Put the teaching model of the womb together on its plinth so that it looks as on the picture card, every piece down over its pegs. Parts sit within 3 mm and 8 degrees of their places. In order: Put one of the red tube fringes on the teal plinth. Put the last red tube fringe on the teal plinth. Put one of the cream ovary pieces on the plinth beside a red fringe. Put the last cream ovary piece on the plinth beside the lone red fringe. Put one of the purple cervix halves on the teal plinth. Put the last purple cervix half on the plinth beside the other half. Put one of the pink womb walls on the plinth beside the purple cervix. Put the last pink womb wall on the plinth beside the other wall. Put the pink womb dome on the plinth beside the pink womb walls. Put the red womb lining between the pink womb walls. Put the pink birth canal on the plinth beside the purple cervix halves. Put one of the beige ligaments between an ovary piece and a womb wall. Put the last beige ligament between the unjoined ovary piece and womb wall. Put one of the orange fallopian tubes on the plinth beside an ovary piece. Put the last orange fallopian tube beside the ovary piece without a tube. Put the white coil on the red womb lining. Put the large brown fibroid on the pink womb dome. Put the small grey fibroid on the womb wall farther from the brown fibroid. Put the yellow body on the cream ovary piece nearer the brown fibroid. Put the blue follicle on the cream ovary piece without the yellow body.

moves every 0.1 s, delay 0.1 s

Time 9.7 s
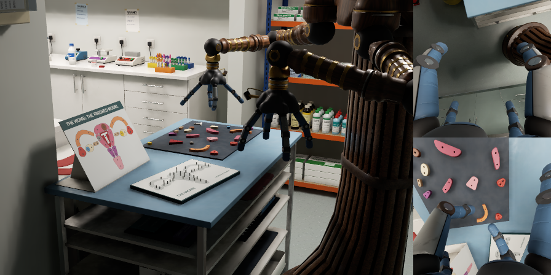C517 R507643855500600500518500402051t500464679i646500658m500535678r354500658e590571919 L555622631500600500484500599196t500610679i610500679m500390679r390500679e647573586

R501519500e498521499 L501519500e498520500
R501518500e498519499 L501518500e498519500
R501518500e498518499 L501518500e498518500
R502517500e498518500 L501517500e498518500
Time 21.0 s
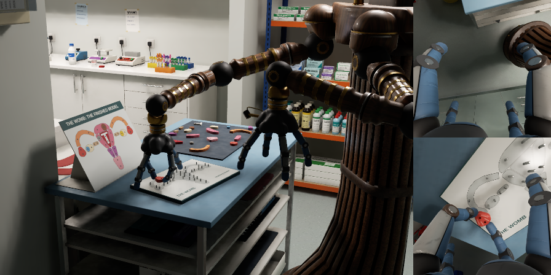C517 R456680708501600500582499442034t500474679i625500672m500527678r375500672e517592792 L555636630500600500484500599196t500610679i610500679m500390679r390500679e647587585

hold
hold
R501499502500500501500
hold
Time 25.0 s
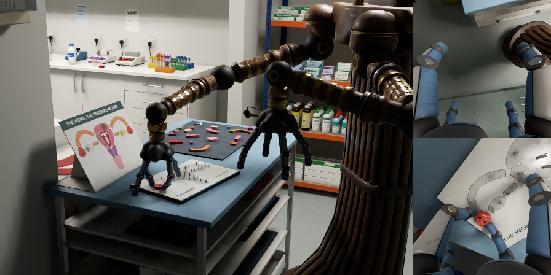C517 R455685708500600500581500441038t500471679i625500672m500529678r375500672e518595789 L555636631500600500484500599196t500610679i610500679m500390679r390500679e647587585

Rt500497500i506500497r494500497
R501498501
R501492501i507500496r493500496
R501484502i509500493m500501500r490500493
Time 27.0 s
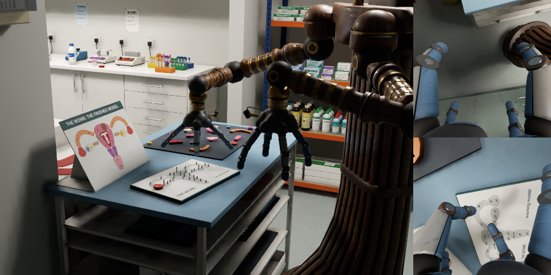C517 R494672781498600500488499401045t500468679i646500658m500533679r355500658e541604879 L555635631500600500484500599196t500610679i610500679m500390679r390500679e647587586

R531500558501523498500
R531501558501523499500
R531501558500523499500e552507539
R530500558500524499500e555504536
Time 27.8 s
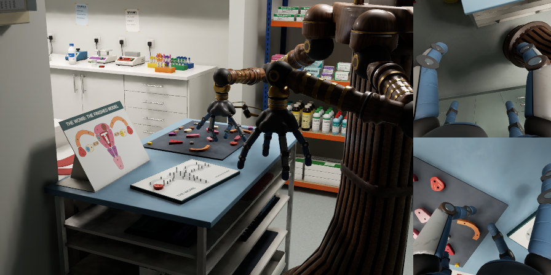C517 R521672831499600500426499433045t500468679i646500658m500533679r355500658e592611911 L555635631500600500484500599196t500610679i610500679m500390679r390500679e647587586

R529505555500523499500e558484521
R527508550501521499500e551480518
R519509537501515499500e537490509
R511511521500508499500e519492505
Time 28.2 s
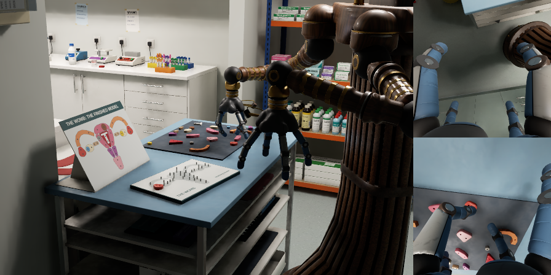C517 R533674853499600500408499461045t500468679i646500658m500533679r355500658e616606918 L556635631500600500484500599196t500610679i610500679m500390679r390500679e647587585

R505508509e505491504
R502503502501501500500e499495502
hold
hold
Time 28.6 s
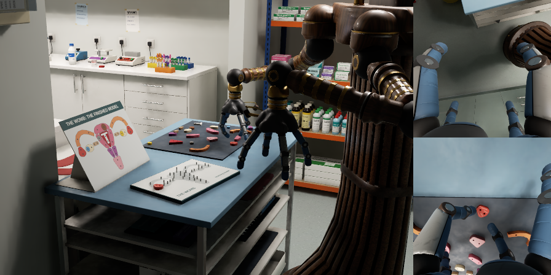C517 R535678857500600500406500465045t500468679i646500658m500533679r355500658e618603919 L555635631500600500484500599196t500610679i610500679m500390679r390500679e647587585

hold
hold
R500499500
hold
R500500499
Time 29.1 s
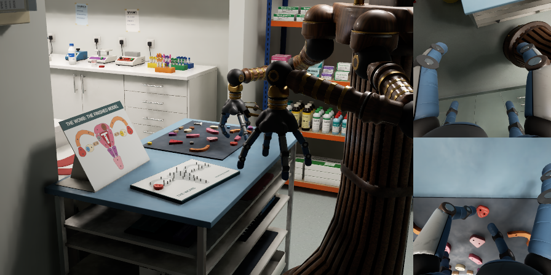C517 R534677857500600500406500465045t500468679i646500658m500533679r355500658e618603919 L555635631500600500484500599196t500610679i610500679m500390679r390500679e647587585

hold
hold
hold
R501505501500502500500
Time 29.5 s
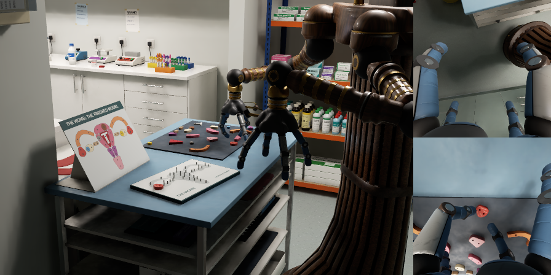C517 R534677856500600500406500465045t500468679i646500658m500533679r355500658e617603919 L555635631500600500484500599196t500610679i610500679m500390679r390500679e647587585

R501512501500504500500
R501517501500504500500e499499501
R501519501e494489504
R501516500e493487505
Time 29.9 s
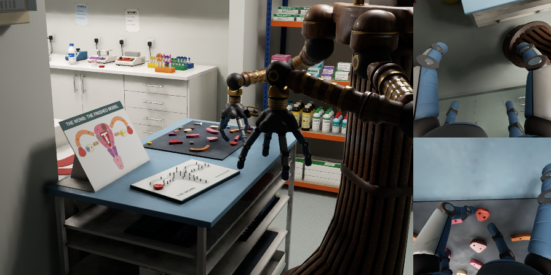C517 R534685857500600500405501469045t500468679i646500657m500533679r355500658e617603919 L555635631500600500484500599196t500610679i610500679m500390679r390500679e647587585

R501510500e495491503
Re498495502
hold
R501500500
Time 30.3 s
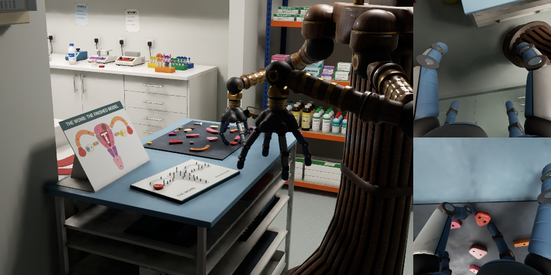C517 R534687857500600500405500469045t500468679i646500657m500532679r355500658e615600920 L555635631500600500484500599196t500610679i610500679m500390679r390500679e647587586

Rt500502500m500497500
Rt500505500m500494500
hold
R502500500500501500500t500501500m500497499
Rt500503499i496500504m500494498r504500504
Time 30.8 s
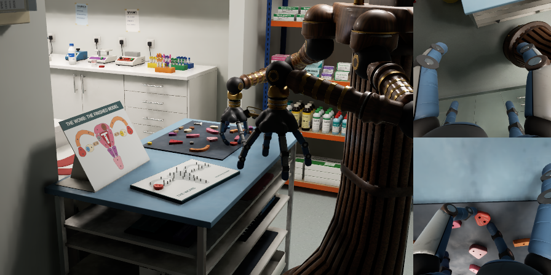C517 R534687857500600500405500470037t500472679i646500657m500529679r355500658e615600920 L555635631500600500484500599196t500610679i610500679m500390679r390500679e647587585

Ri494500505r505500505
Ri492500506m500495498r507500506
Ri494500505
Ri494500504
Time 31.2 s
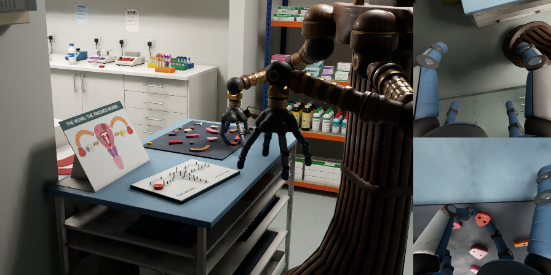C517 R534687857500600500405500470035t500472679i639500663m500527679r361500663e615600920 L555635631500600500484500599196t500610679i610500679m500390679r390500679e647587585

Ri495500504r503500502
Rt500503499r504500503
R500498501i498500502m500495498r504500503
R500492501t500504498i496500502r505500503
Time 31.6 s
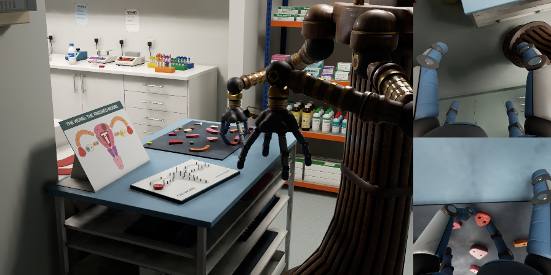C517 R534687857500600500405500470035t500472679i634500667m500527679r365500666e615600920 L555635631500600500484500599196t500610679i610500679m500390679r390500679e647587585

R501485499500499500500i497500502m500494498r504500503
R499478492500494500500i497500502r505500503
R495476484500488500500i496500502r505500503
R490481475500481500500
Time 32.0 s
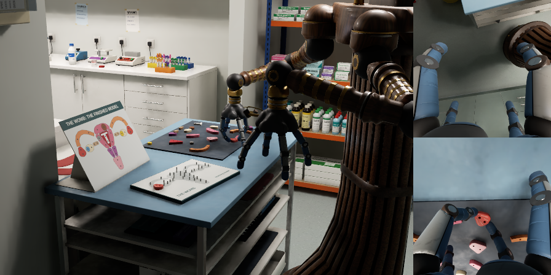C517 R534680854500600500407500464034t500473678i630500670m500526679r371500670e611596921 L555635631500600500484500599196t500610679i610500679m500390679r390500679e647587585

R488488466499475500500e458488496
R487492462499472500500i499500501m500494497r502500501
R486495463500471500500
R487498463500472500500
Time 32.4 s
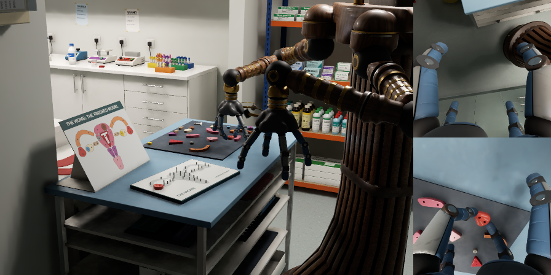C517 R528675840500600500427500432034t500473678i627500672m500526679r374500672e592591918 L555635631500600500484500599196t500610679i610500679m500390679r390500679e647587585

R487499463500472500500
R487499463499472500500
R487499463499472501500
R486499463499472501500
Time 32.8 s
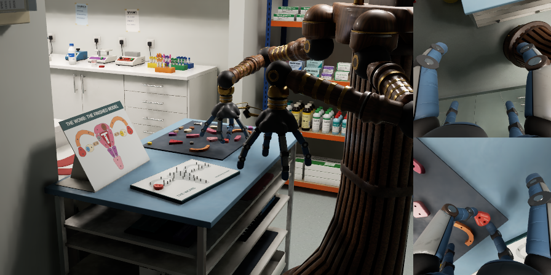C517 R521675823501600500463500407034t500473678i626500672m500526679r374500672e572590910 L555635631500600500484500599196t500610679i610500679m500390679r390500679e647587585

R486499463500472500500e457493476
R487499463500472500500e458493473
R487499463499472500500e462495472
R486499463499472501500e464495471
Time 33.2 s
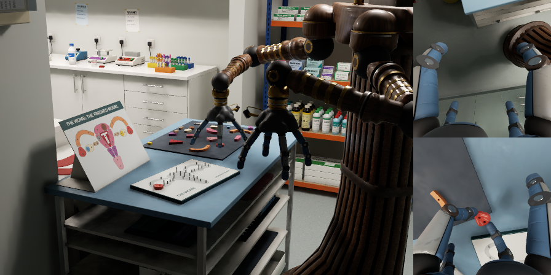C517 R515675806501600501507500400034t500473678i626500672m500526679r374500672e554587899 L555635631500600500484500599196t500610679i610500679m500390679r390500679e647587586

R487499463499472501500e465494469
R487500464500473501500
R487500464500473501500
R487501463499472500500
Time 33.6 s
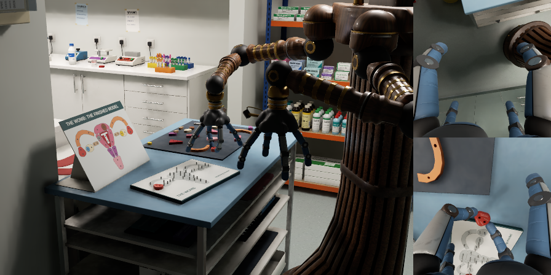C517 R508675790500600501548501412034t500473678i626500672m500526679r374500672e539584885 L555635631500600500484500599196t500610679i610500679m500390679r390500679e647587585

R487503464499472500500
R489506470499476500500
R491509476499482501500e484501474
R495512487499490501500
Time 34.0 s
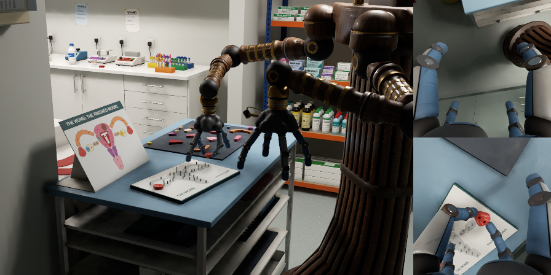C517 R502677775501600500578500437034t500473678i626500672m500526679r374500672e529584871 L555636631500600500484500599196t500610679i610500679m500390679r390500679e647587585

R499512498
R502507502
hold
hold
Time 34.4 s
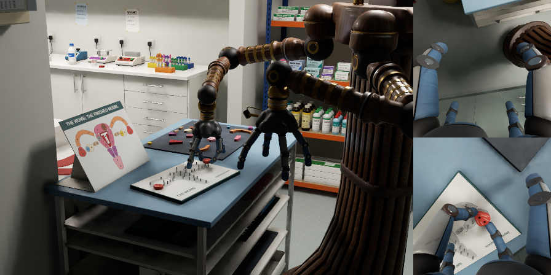C517 R502681772500600500581500442034t500473678i626500672m500526679r374500672e529586870 L555635631500600500484500599196t500610679i610500679m500390679r390500679e647587586

hold
R500500500
R500501500500499500500
R500504501
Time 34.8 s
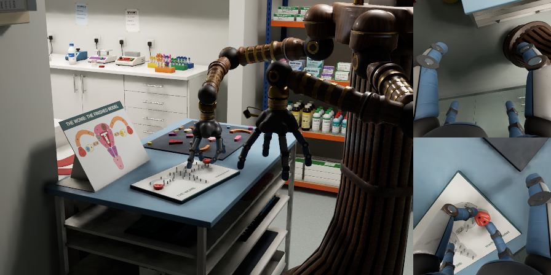C517 R501682772500600500581500442034t500473678i626500672m500526679r374500672e529586870 L555636631500600500484500599196t500610679i610500679m500390679r390500679e647587585

R500506501
R501507501
R501507501
R501504501
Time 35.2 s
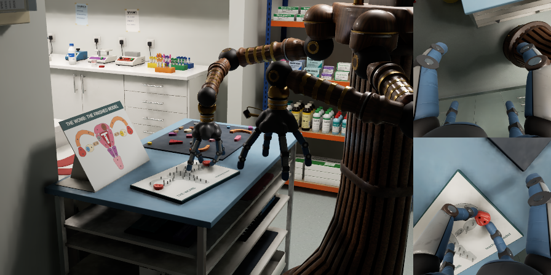C517 R501684772500600500582500443034t500472679i626500672m500526678r374500672e529588869 L555635631500600500484500599196t500610679i610500679m500390679r390500679e647587586

R501501501
hold
hold
Rm500496499
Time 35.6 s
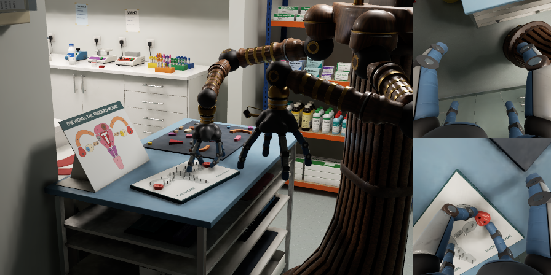C517 R501685772500600500582500443034t500472679i626500672m500526678r374500672e529588869 L555636631500600500484500599196t500610679i610500679m500390679r390500679e647587586

Rt500501500m500499500
Rt500499500m500501500
Rt500498500
Rm500502499
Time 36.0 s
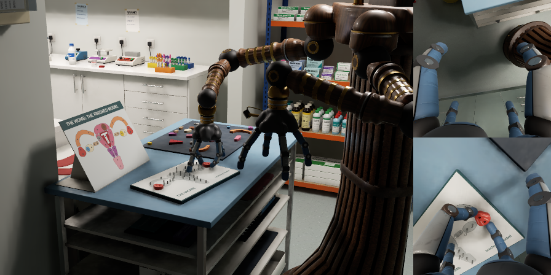C517 R501685772500600500582500443036t500471679i626500672m500527679r374500672e529588870 L555636631500600500484500599196t500610679i610500679m500390679r390500679e647587586

Rt500498500m500502500
Rt500497500m500503500
Rt500498500i509500494m500503500r491500494
Ri514500490m500503500r486500491
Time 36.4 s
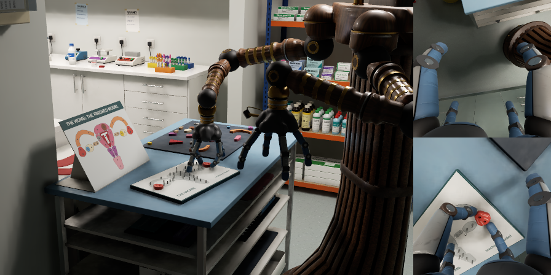C517 R501685772500600500582500443042t500468679i626500672m500530679r374500672e529588869 L555636631500600500484500599196t500610679i610500679m500390679r390500679e647587586

Ri515500489r486500490
R500498501i511500492r489500492
R500492501i507500495r493500494
R501485502t500503500i504500497m500498500r495500496
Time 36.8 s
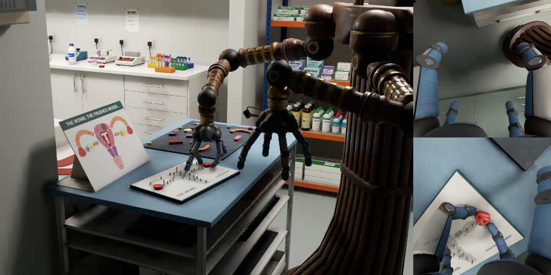C517 R501685772500600500582500443044t500468679i644500660m500532679r357500660e529588870 L555636631500600500484500599196t500610679i610500679m500390679r390500679e647587586

R501479504t500503499i501500499m500496499r499500499
R499476509500501500500t500509496i498500502m500486494r501500500
R496479526500502500500t500501500i501500499m500499500r499500499e509483520
R492484545500502500500t500505498i499500501m500493497r502500502e518484531
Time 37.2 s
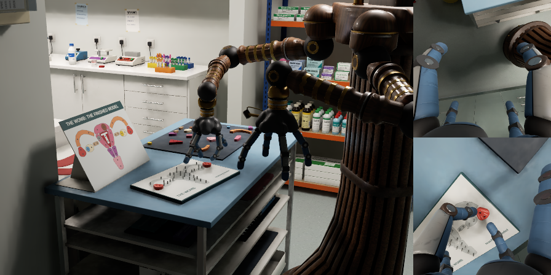C517 R501676775500600500581500442030t500474676i645500659m500524676r357500660e531582875 L555636631500600500484500599196t500610679i610500679m500390679r390500679e647587586

R490490558500503500500t500497502i502500498m500505503r498500498e527488540
R489495563500504500500t500501500i500500499m500498500r501500500e530490539
R488498564500504499500t500496502i501500499m500505503r498500498e531492536
R489500563500503499500t500498501i503500497r497500497e532495533
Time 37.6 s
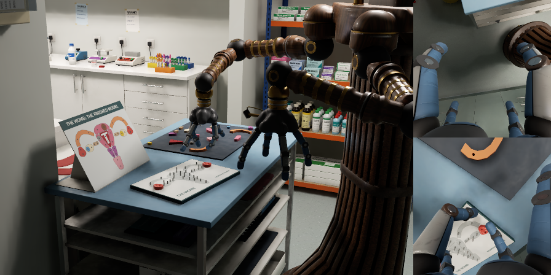C517 R496672800500600500578500438032t500474677i643500660m500525677r359500662e545577893 L555635631500600500484500599196t500610679i610500679m500390679r390500679e647587586

R489500563500503500500r497500497e532495530
R488500564501504500500r495500496e530494526
R489500563501504500500r495500496e527492522
R489499563500503500500e527494520
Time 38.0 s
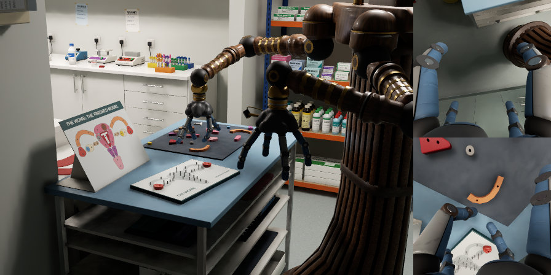C517 R491672828500600500575500434037t500472678i643500660m500528679r359500662e559574905 L555635631500600500484500599196t500610679i610500679m500390679r390500679e647587586

R489499563500503500500r497500497e524497516
R488499563501504501500e521497513
R489500563501504501500e519499511
R489499563501504500500e516499509
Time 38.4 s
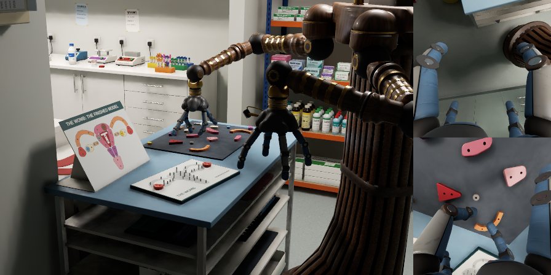C517 R485672856500600500572500430037t500472679i643500660m500528679r355500658e571572913 L555635631500600500484500599196t500610679i610500679m500390679r390500679e647587586

R488499563501504500500e513498507
R488499562500503501500e510501505
R489500563500503501500e509503504
R490501562501504501500e502505501
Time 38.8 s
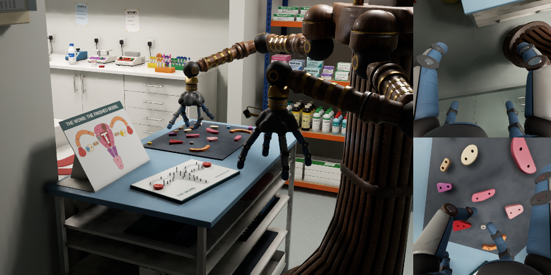C517 R480672885500600499568499427037t500472679i643500660m500528679r354500658e576573915 L555635631500600500484500599196t500610679i610500679m500390679r390500679e647587586

R490504559501504501500e498507499
R490507552501503501500e494507497
R493510535
R497510518
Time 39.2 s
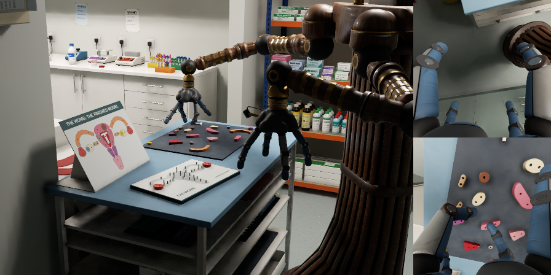C517 R476675909500600499564499423037t500472679i643500660m500528679r354500658e576576915 L555635631500600500484500599196t500610679i610500679m500390679r390500679e647587586

R499506506501501500500
R501501501501501500500
hold
hold
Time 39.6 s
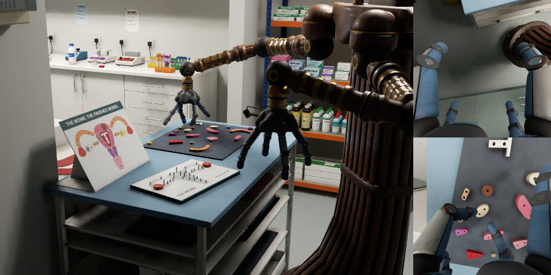C517 R475678913500600499564499423037t500472679i643500660m500528679r354500658e575577914 L555635631500600500484500599196t500610679i610500679m500390679r390500679e647587586

hold
hold
hold
R500498498
hold
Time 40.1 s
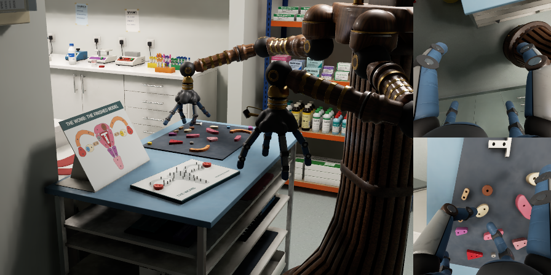C517 R475677912500600500564500423037t500472679i643500660m500528679r354500658e575577914 L555635631500600500484500599196t500610679i610500679m500390679r390500679e647587586

hold
hold
R501505500500499500500
R501512501500498500500
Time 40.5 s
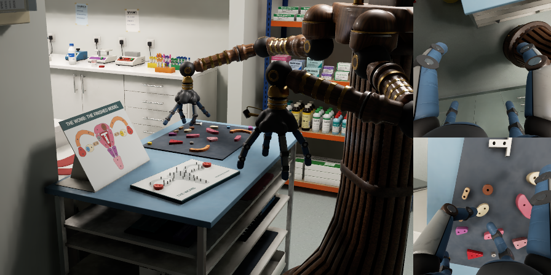C517 R475678912500600500564500423037t500472679i643500660m500528679r354500658e575578914 L555635631500600500484500599196t500610679i610500679m500390679r390500679e647587586

R501517501
R501518501500499501500
R501515500
R501510499
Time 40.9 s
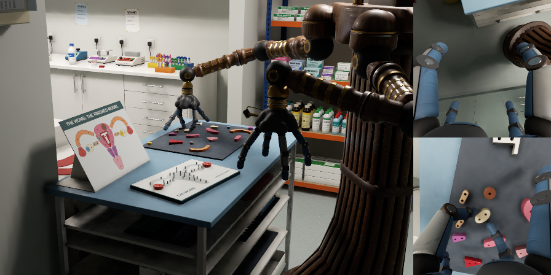C517 R475686913500600499566499425037t500472679i643500660m500528679r354500658e574583913 L555635631500600500484500599196t500610679i610500679m500390679r390500679e647587586

R501503499501500500500
hold
hold
Rt500502500i503500497m500497500
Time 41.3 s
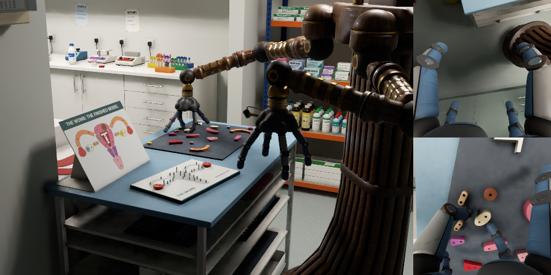C517 R475687912500600500566500425037t500472679i643500660m500528679r354500658e574583913 L555635631500600500484500599196t500610679i610500679m500390679r390500679e647587586

Rt500504500m500495500
R501499500t500504500m500495500
Rt500504501i503500497m500496500
Rt500502499i502500498m500495498r502500501
Rt500502499i499500500r506500505
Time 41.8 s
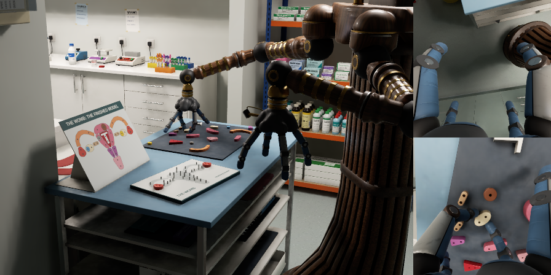C517 R475687913500600500566500425028t500476679i642500661m500524679r355500658e574583913 L555635631500600500484500599196t500610679i610500679m500390679r390500679e647587586

Rt500503498i499500501m500494497r506500505
Rt500504499i499500501m500495499r505500504
Rr506500505
Rr506500504
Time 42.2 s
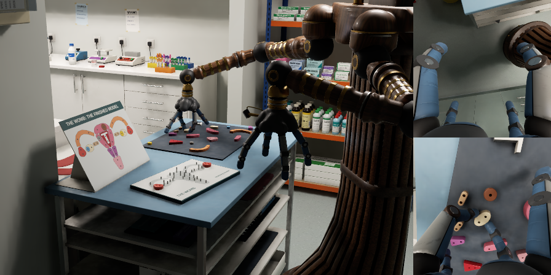C517 R475687913500600500566500425026t500477679i639500664m500522679r361500663e574583913 L555635631500600500484500599196t500610679i610500679m500390679r390500679e647587586

Ri499500500m500496498r505500504
R501498500t500502499i500500499m500497498r502500501e497497499
R501493500i501500499m500498499r498500499e498494500
R502485499i499500500r496500497e499493501
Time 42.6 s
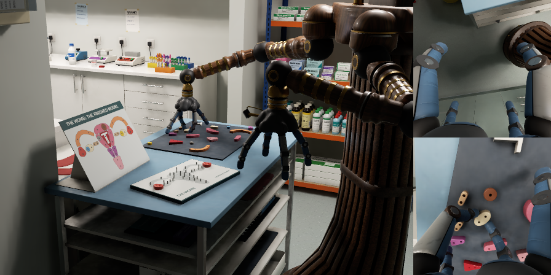C517 R475687913500600500566500425027t500476679i638500664m500523679r366500667e574582913 L555635631500600500484500599196t500610679i610500679m500390679r390500679e647587585

R502478493i499500501r496500497e501488502
R503475484500499500500m500497498e502485503
R505479467500498500500i501500500e500487502
R508485451500498500500e500490501
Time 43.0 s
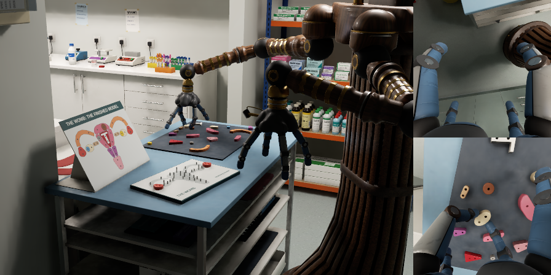C517 R475678908500600500566501425027t500476679i638500664m500523679r362500664e576576915 L555635631500600500484500599196t500610679i610500679m500390679r390500679e647588585

R509491443500497500500t500503498i499500501m500495498e495495498
R509496441499497499500t500504498i499500500m500493498r504500503e492497496
R509498440499498499500t500505498i499500501m500493497r507500505e488498494
R509499440499497499500i496500503r508500505e485501492
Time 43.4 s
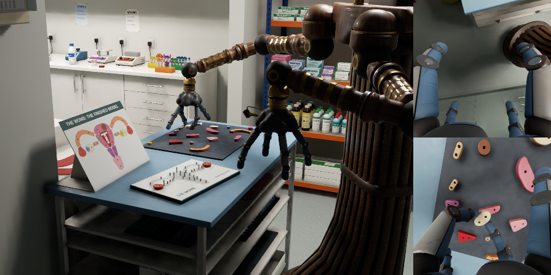C517 R479675883500600501569501428026t500477679i637500665m500522679r364500665e573574914 L555635631500600500484500599196t500610679i610500679m500390679r390500679e647587585

R509499440499497500500t500504498i494500504m500494497r507500505e482502490
R509499440499497500500i497500502m500495498r504500502e481503489
R509499440t500503499i499500501m500496498r500500501e477504486
R509499440499498500500i498500501r498500499e475503484
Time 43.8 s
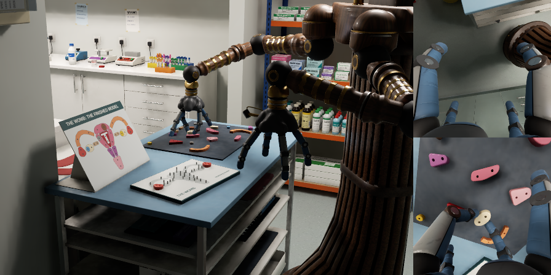C517 R482675856500600500572501430026t500477679i633500668m500522679r372500670e565574909 L555635631500600500484500599196t500610679i610500679m500390679r390500679e647587585

R509499440500497500500i500500499r497500498
R509499440500497500500i502500498m500496498r497500498
R509499440499497499500t500502499i503500498m500497499r496500497e470507476
R509499441499497499500i503500498r496500497e469507473
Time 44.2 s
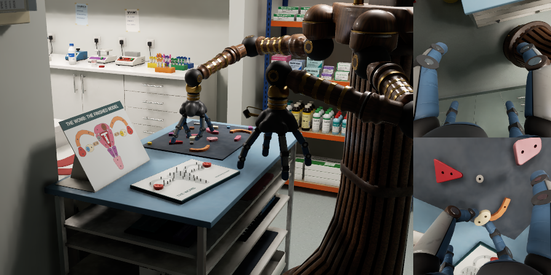C517 R486675829500600501574501433026t500477679i634500667m500523679r367500668e553576901 L555635631500600500484500599196t500610679i610500679m500390679r390500679e647587585

R509499441499497500500i502500498r496500497e469506471
R509500441499497500500i503500498m500497499r496500497e468507467
R510500441499497500500t500501499i504500497m500498499r496500497e469508465
R510499441499497500500i504500497r496500497e470508463
